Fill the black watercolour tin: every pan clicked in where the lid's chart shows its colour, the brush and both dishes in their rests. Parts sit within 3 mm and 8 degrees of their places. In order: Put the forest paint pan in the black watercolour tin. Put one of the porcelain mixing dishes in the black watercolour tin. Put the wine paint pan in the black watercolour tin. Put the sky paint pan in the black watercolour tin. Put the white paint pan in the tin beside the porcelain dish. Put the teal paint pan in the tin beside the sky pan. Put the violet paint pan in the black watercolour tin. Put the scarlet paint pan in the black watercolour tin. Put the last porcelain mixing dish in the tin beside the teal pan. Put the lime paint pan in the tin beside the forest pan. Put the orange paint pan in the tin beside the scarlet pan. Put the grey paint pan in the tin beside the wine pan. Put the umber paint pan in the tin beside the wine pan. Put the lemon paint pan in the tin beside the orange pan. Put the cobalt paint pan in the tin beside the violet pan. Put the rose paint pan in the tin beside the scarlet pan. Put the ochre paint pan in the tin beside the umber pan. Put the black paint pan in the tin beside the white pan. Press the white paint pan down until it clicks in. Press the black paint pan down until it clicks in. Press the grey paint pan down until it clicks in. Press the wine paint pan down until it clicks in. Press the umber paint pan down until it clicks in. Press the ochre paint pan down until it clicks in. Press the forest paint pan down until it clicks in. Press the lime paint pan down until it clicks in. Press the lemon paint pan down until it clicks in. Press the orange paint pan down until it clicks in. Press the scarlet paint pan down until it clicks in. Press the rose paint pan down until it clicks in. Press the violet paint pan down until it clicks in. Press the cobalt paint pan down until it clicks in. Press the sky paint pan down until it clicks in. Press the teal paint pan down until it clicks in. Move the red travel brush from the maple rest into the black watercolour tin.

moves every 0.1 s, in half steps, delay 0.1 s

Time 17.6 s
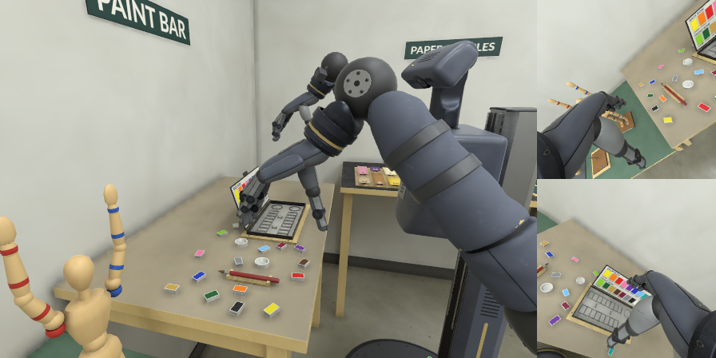C517 R520528458500600500406500534096t515488623i521606624m504606625r487607622l472604602e574491524 L508544352500600500594500466096t515512623i521394624m504394625r487393622l472396602e574551306

hold
Lm500502500
Li498500500m500519499r500511501l500502501
Li496500500m500544485r500542494l502524507
Li495500500m501554462r502563467l506554496
Lm502540457r503550448l507560468
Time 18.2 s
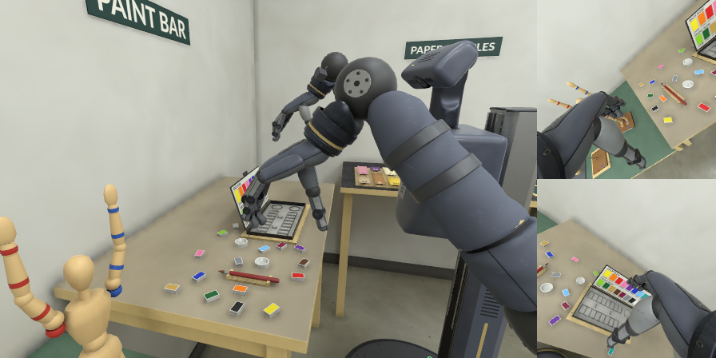C517 R520528458500600500406500534096t515488623i521606624m504606625r487607622l472604602e574491524 L508544352500600500594500466085t515512623i518395624m504429617r487424620l473412608e574551306

Li498500500m502517470l505537455
Lm501504488l501510466
Lm500501494l500500486
Lm500500495r500499495l500499494
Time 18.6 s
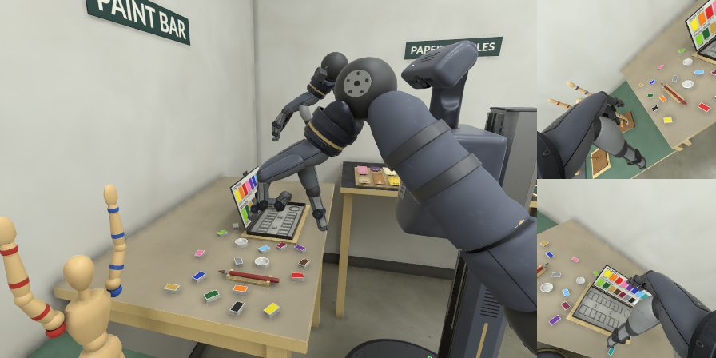C517 R520528458500600500406500534096t515488623i521606624m504606625r487607622l472604602e574491524 L508544352500600500594500466072t515512623i515395624m506457578r490461571l478462564e574551306

Rm500498500
Ri498500500m500481499r500489501l500498501 Lr500500498
Ri496500500m500456485r500458494l502476507 Lr500500499
Ri495500500m502445462r502437467l506446496
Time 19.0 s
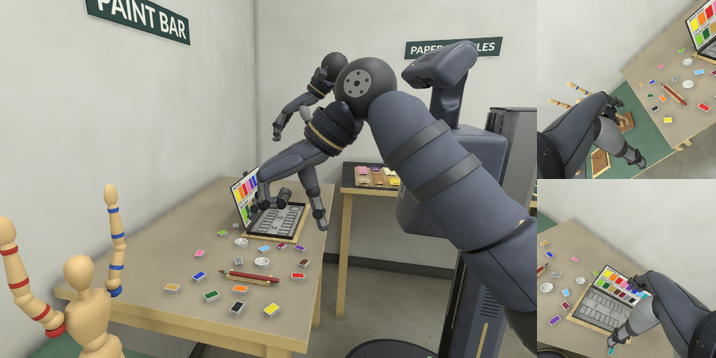C517 R520528458500600500406500534096t515488623i520606624m504593625r487599622l472602604e574491524 L508544352500600500594500466072t515512623i515394624m506457574r490460567l479461560e574551306

Rm502460457r503451448l507440468
Ri498500500m502484470l505463455
Rl501490466
Rm500499494l500500486
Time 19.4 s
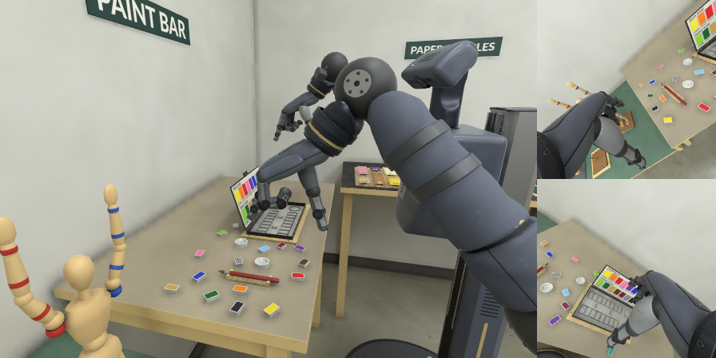C517 R521528458500600500406500534071t515488623i516605624m506544580r490540572l479538570e574491524 L508544352500600500594500466072t515512623i515394624m506457574r490460566l479461560e574551306

Rm500500495r500500495l500501494 Lt500499500i500501500
R500502504 L498502501500498500500t500491502i500509502
R503508508 L496506505500496500500t500488501i500512501
R504524521500496500500 L483522515500490500500t500485501i500515501
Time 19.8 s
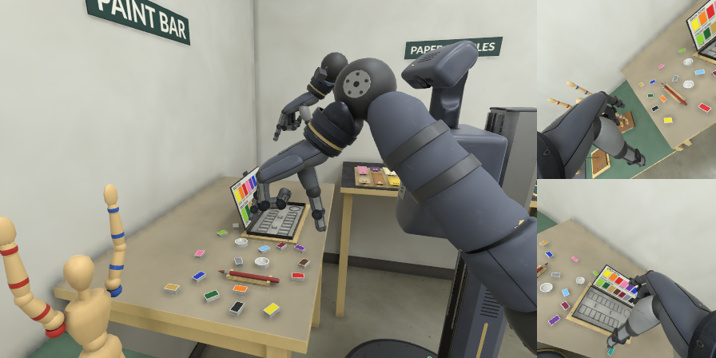C517 R521528458500600500406500534072t515488623i515606624m506544574r490540567l479539560e574491525 L507545352500600500594500467064t515507624i515400625m506457574r490460566l479461560e574551306

R505546542501494502500 L468540524501478502500t500489500i500512500
R507566564501492502500 L452558537499468503500t500489500i500512500
R511582578499490503500 L441574546499462503500t500488500i500512500e472488508
R513592586499490503500 L435582550499458503500t500489500i500505500e459482509
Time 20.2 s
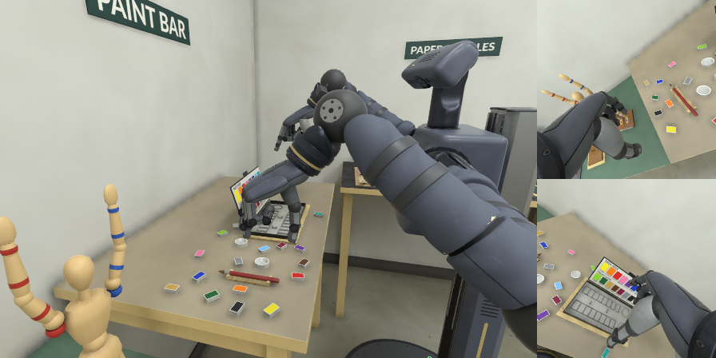C517 R522540469499600501404499529072t515488623i515606624m506544574r490540566l479539560e575497535 L499555358499600500599501485039t515491625i515418625m506457574r490460566l479461560e573549306

R512594587501490502500e546562585 L433582551500456504500t500497500i500505500
R513594586501490502500 L433584551500454504500t500498500
R513592586501488502500 L435584550500454504500t500502500i500501500
R513594586501488502500 L435586550499456503500t500495499i500505499m500500499r500499499l500500499e410420551
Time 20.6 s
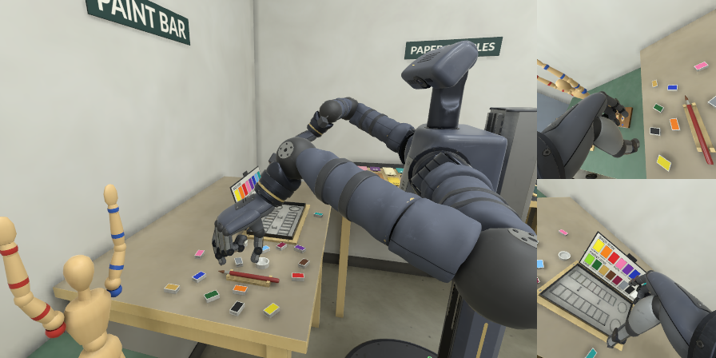C517 R525561488497600501402497521072t515488623i515606624m506544574r490540566l479539560e585511554 L484574369497600499598503519029t515485625i515424626m506457574r490460566l479461560e561541309

R512594587501490502500 L435586550499458503500t500498500i499500500m500500501r500499500e402402573
R511590583501490502500 L442572539499462506500t500496500i500504500m500500499r500500499e408408587
R512582577499490503500 L458562531499470503500t499500500i500498500m500500501r500500501e427432583
R511564559499492503500 L474542519499480503500l501500501e451462561
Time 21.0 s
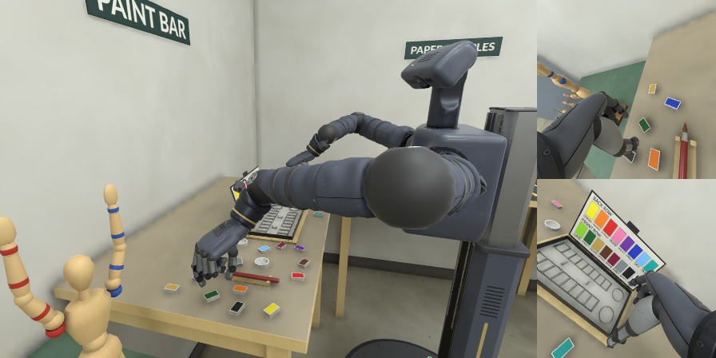C517 R527581507496600501401496513072t515488623i515606624m506544574r490540566l479539560e600527567 L471592379496600498589505546025t515481624i515426625m506457574r490460565l478461559e541523324

R507542538 L488524507499490503500t500501500e475486532
R503522520 L494510499
L498504497
hold
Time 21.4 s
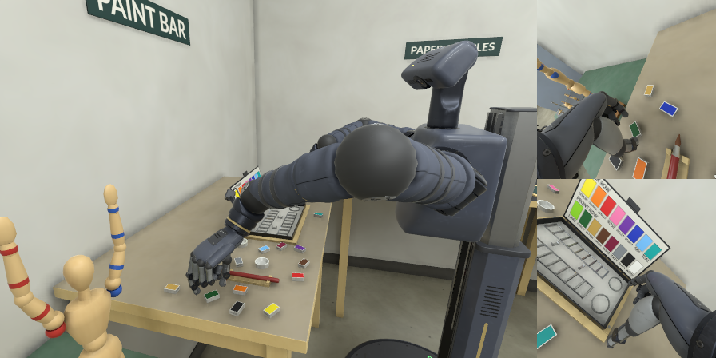C517 R528590514495600500401495510072t515488623i515606624m506544574r490540566l479539560e610534571 L468597380495600497585506552027t515482624i515424625m506457575r490459567l479461560e534518333

R500500500500498500500
hold
hold
hold
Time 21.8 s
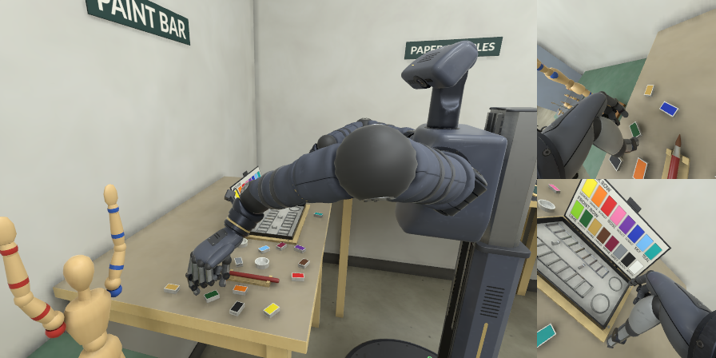C517 R528590514495600500401495509072t515488623i515606624m506544574r490540566l479539560e610534572 L468597380495600497585506552027t515482624i515424625m506457575r490459567l479461560e534518333

Rt500505501i500496501 L501510502500498500500t500495500i500504500
L504520502500494500500e490496514
Rt500506501i500495501 L503524501t500495500i500504500e488490519
Rt500507501i500492501 L501522502t500496500i500504500e491490515
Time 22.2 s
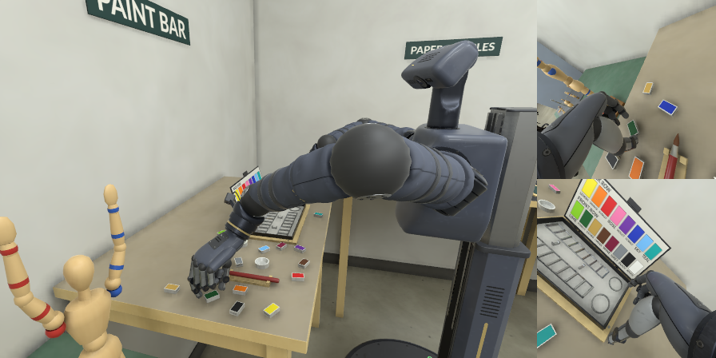C517 R528589514495600500401495509065t515492624i515601625m506544574r490540566l479539560e610534572 L469600380495600497584506554021t515478624i515427625m506457575r490459567l479461560e532518334

Rt500506500 L500516500500498500500t500496500
Rt500505500i500495500 L500510500t500496500i500504500
R500500500t500504500i500496500 Lt500495500i499504500
Rt500505500i500496500 Lt500495500
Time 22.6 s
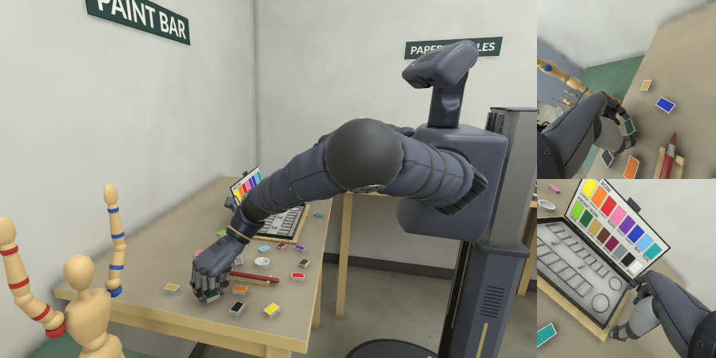C517 R528589514495600500401495509054t515500624i516593626m506544574r490540566l479539560e610534572 L469602381495600497583506555016t515475625i515431625m506457575r490459567l479461560e531516336

Rt500505500i500496500 L498508497t500498500i500501500r500500499
Rt500504500i500496500 Lt501493498i501505499m500500498r500500498l500500498
Rt500504500i500496500 Lt501492498i501506499m500500497r500500497l500500497
Rt500504500i500496500 Lt501491498i501507498m500500497r500500497
Rt500504500i500496500 Lm500500497r500500497l501500497
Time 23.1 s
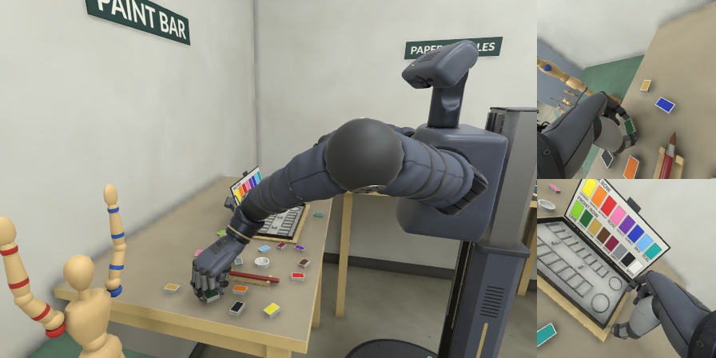C517 R528589515495600500401495509045t515506625i516587626m506544574r490540566l479539560e610534572 L469602381495600497583505555014t515474624i515432625m506457573r490460565l479461558e531516336

R497500499t500504500i500496500 Lm500500497r500500497
Rt500504500i500496500 Lm500500497r500500497l500500498
Rt500504500i500495500 Lm500500497r500500497l500500498
Rt499504500i499495500
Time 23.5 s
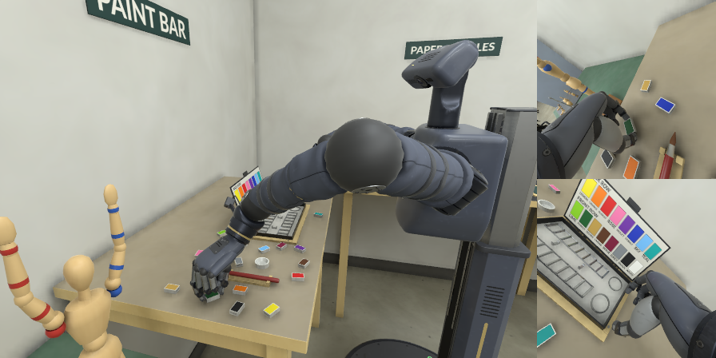C517 R528589515495600500401495509038t515510625i516582626m506544574r490540566l479539560e610534572 L469602381495600497583505555014t515474624i515433625m506457569r490460561l479461555e531516336

Rt500503500i500495500 Lm500500497r499499498l500499498
Rt500503500i500495500
Rt500504500i500495500
Rt500504500i500494500 Lm500499499r500499499l500499499
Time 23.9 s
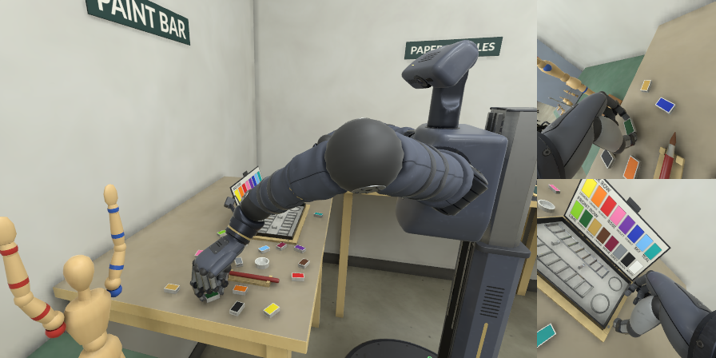C517 R528589515495600500401495509030t515514624i515576626m506544574r490540566l479539560e610534572 L469602381495600497583505555014t515474624i515433625m506456565r490459558l479460553e531516336

Rt500504500i500494500
Rt500504500i500494500
Rt500505500i500494500
Rt500505500i500494500
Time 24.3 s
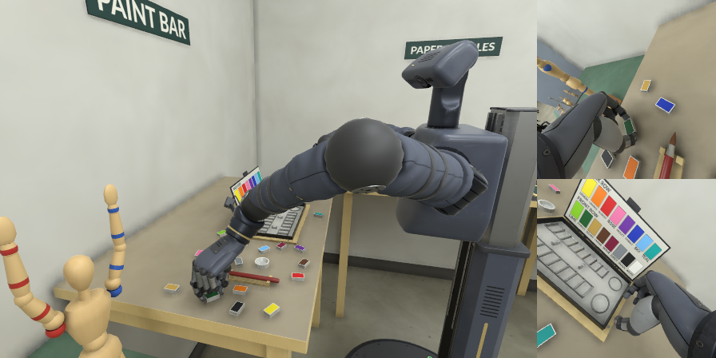C517 R528589515495600500401495509022t515519625i516569626m506544574r490540566l479539560e610534572 L469602381495600497583505555015t515474624i515433625m506456564r490458558l478459552e531516336

Rt500505500i500494500
Rt500505500i500494500
Rt500505500i500493500
Rt500505500i501493500
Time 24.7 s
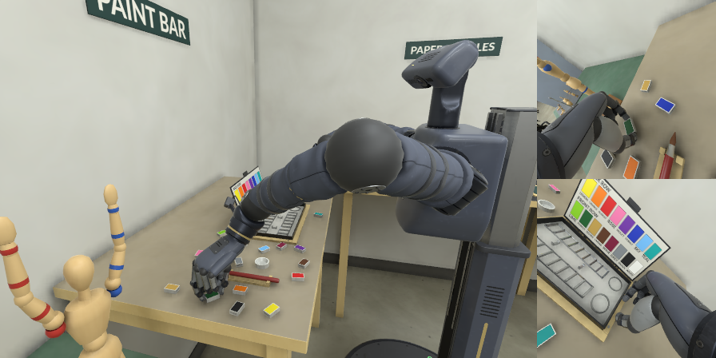C517 R528589515495600500401495509013t515525625i516562626m506544574r490540566l479539560e610534572 L469602381495600497583505555015t515474624i515433625m506456564r490458558l478459552e531516336

Rt500505500i501493500
Rt500505500i501493500
Rt500506500
Rt499506500
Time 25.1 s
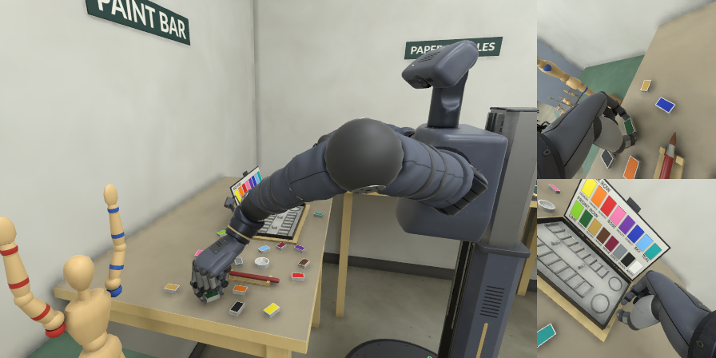C517 R528589515495600500401495509003t515531625i517554626m506544574r490540566l479539560e610534572 L469602381495600497583505555015t515474624i515433625m506456564r490458558l478459552e531516336

Rt500506500 L501502497
Rt500506500 L501492497
Rt500506499 L502476499500504500500
Ri500498499 L507460500500510500500
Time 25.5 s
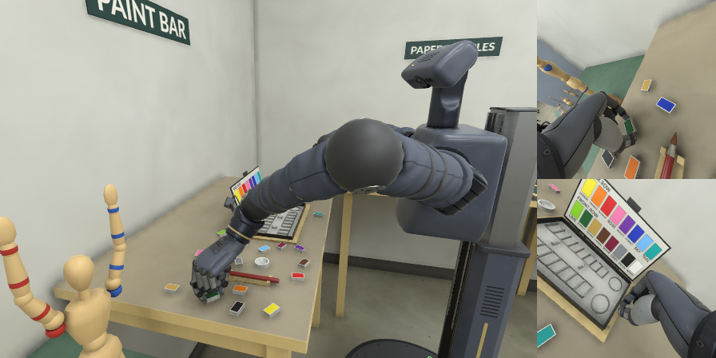C517 R528590514495600500401495509000t515537625i517550625m506544574r490540566l479539560e610534572 L469601381496600497583505555014t515473624i515432625m506456564r490458558l478459552e531516336

Rt500505498i500496499m500500498r500501498l500500498 L518452498500522500500
Rt500503499i500498499m500500497r500500497 L532452494500540500500
Rm500500499r500500498 L541456491500554500500
Rt501506498i501496498m500500499r500500498l501501498 L549462491500562500500
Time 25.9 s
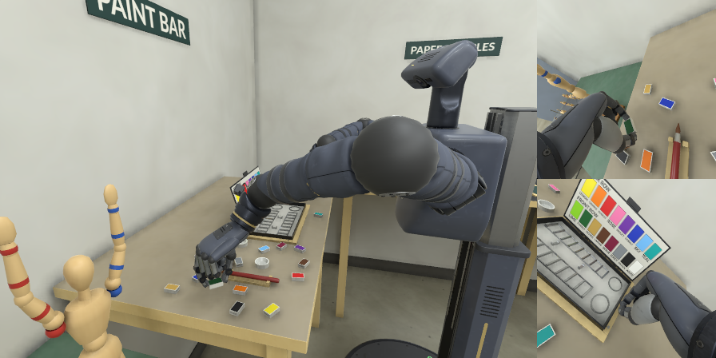C517 R528590515495600500401495509000t515539625i517550625m506544572r490540565l478539558e610534572 L473592380495600498592505539014t515473624i515432625m506456564r490458558l478459552e540516327

Ri501495499m500500498r500501498 L551466494500566500500
Rm500500497l500501498 L549468495500564500500
Rr500501498 L540474496500554500500
Rl500500499 L527484498499538498500
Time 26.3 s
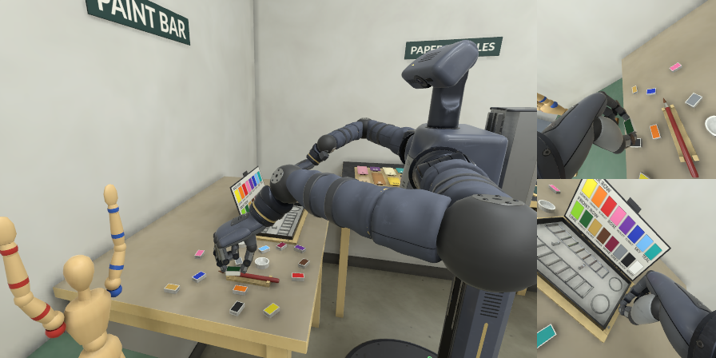C517 R528589514495600500401495509000t515540624i517551626m506544570r490541562l479540556e610534572 L483583379494600501600506492014t515473624i515432625m506456564r490458558l478459552e558537311

Ri501496499m500500499 L515492498499522498500
Rt501504499 L506496499499510498500
R500500500
hold
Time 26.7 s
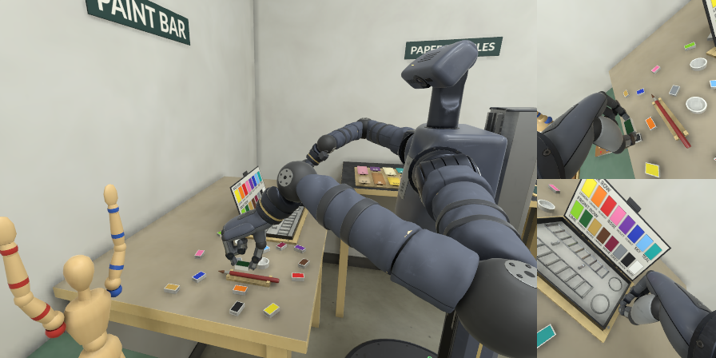C517 R528590515495600500401495509000t515540624i517551626m506544568r490541561l479540555e610534572 L487581379495600502596505473014t515473624i515432625m506456564r490458558l478459552e563550309

hold
hold
hold
Le498518504
hold
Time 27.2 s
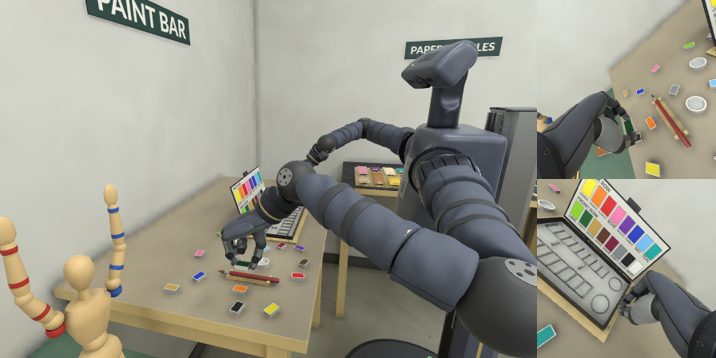C517 R528589514495600500401495509000t515539624i518550625m506544568r490541561l479540555e610534572 L487581378495600501596505473014t515473624i515432625m506456564r490458558l478459552e563550309

Ri500497499 Le496528505
Rt500504498 Le495542508
Le493546511
Le492546514
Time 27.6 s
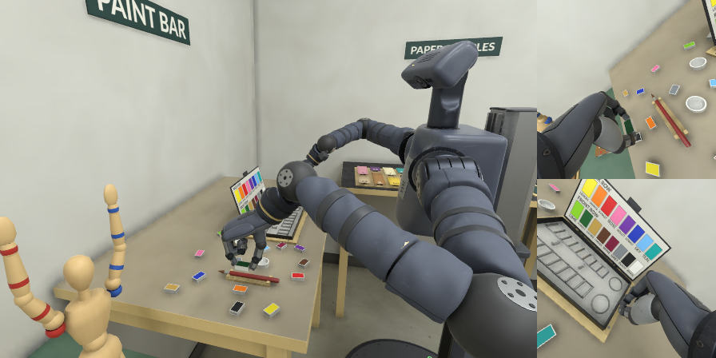C517 R528590514495600500401495509000t515539624i517550625m506544568r490541561l479540555e610534572 L487581378495600502596505473014t515473624i515432625m506456564r490458558l478459552e562557311

L502502503
L505502511
L511504533e487484498
L519508557e470482509
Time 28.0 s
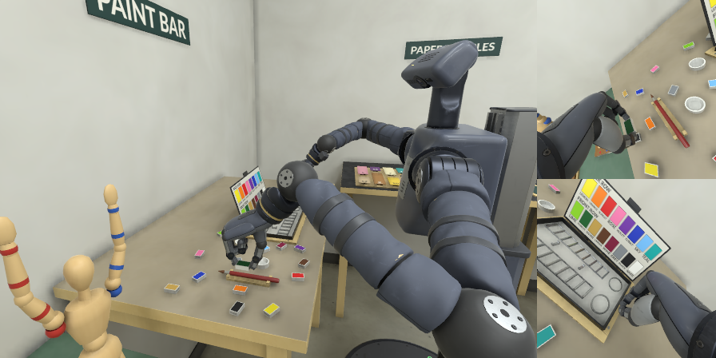C517 R528589514495600500401495509000t515539624i517550625m506544568r490541561l479540555e610534572 L488581380496600501596505473014t515473624i515432625m506456564r490458558l478459552e560562313

L525512574e452522532
Ri501498499 L530514587
L532516598e429566572
L533516607e424564590
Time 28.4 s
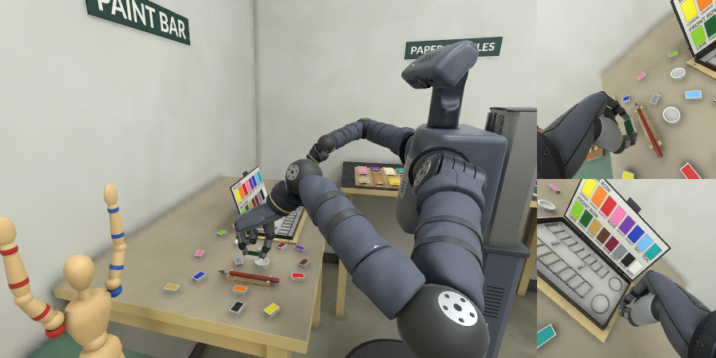C517 R528589514495600500401495509000t515539624i518550625m506544568r490541561l479540555e610534572 L493584395495600501596505473014t515473624i515432625m506456564r490458558l478459552e550567319

Rt501504499 L537516613
L538518615500502500500
L538518615e440536615
Ri500501500 L540518614e438500602
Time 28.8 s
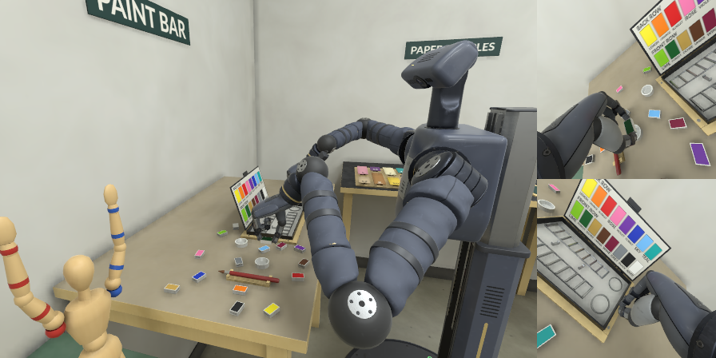C517 R528590514495600500401495509000t515537624i518548625m506544568r490541561l479540555e610534571 L501588420495600501596505472014t515473624i515432625m506456564r490458558l478459552e534580342

Rt500504498 L539518612e438470593
L537520609e443456590
L533524599e457462586
L527526577e477486573
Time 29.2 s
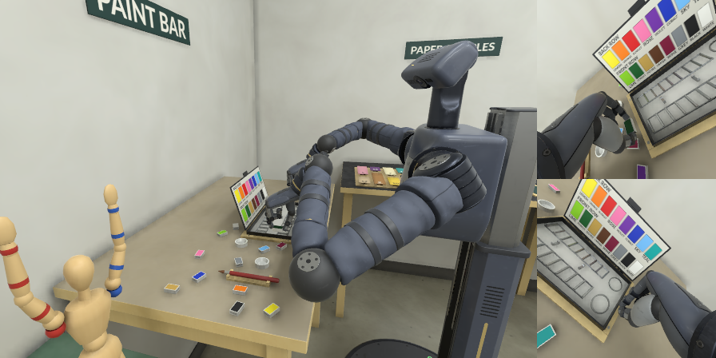C517 R528589514495600500401495509000t515537624i518548625m506544568r490541561l479540555e610534571 L509592445495600501596505472014t515473624i515432625m506456564r490458558l478459552e520576364

L518524552
L510516527
L505510508
hold
